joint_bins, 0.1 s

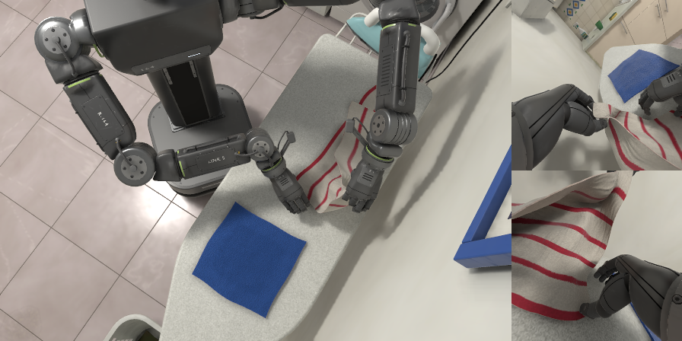R joints 61 -5 -88 83 11 -70 89, 505 213 900, 21 26 -94, 95 17 26, 50, tips 14 9 105, 17 72 105, 4 72 105, -11 72 102, -23 74 92. L joints -45 122 35 94 133 -37 -33, 562 298 1062, 5 -5 -100, -74 67 -7, 0, tips 14 -32 105, 17 -45 103, 4 -37 97, -11 -65 102, -23 -67 92. Torso joints 734. Camera 693 37 2003, -25 8 -96, 31 95 -1

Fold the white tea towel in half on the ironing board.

128 128 128 128 128 128 128 168 128 128 128 128 128 128 128 128 128 128 128 128 128 128 128 128 128 128 128 128 128 128 0 128 128 128 128 128 128 128 128 128 128 128 128 128 128 128 128
